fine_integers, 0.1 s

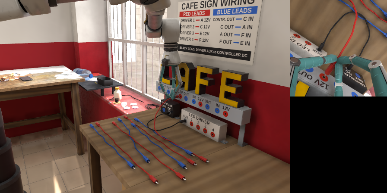R 684 -96 133, 5 0 -100, -6 100 0, 0, tips 0 -11 199, 1 1 199, -6 4 198. Base. Camera 54 -809 433, 54 78 -30, 82 -57 0
68422,-9577,13324,-870,30879,-41,30,0,-1052,19880,95,139,19920,-630,399,19785,0,0,0

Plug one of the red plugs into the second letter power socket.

69081,-9481,12938,-874,30813,-15,594,0,260,19382,-1510,-872,19109,688,-412,19265,6,-10,0
